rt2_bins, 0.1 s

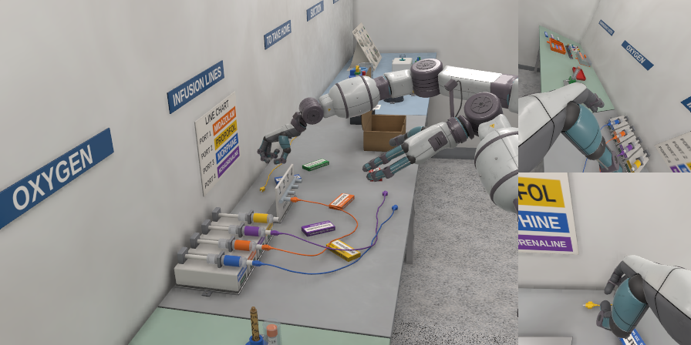R 1015 -407 95, 19 42 -89, 90 -43 -1, 6, tips 24 39 133, 26 77 135, 8 54 93. L 638 267 381, 75 -49 -44, -46 -87 18, 119, tips 21 13 152, 30 -130 154, 6 -130 154. Base. Camera 720 1641 907, 15 -91 -38, -99 -14 -7

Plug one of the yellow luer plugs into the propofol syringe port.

0 132 126 120 116 131 139 242 128 128 128 128 128 128 128 128 128 128 128 128 128 128 128 0 128 128 128 128 128 128 128 128 128 128 128 128
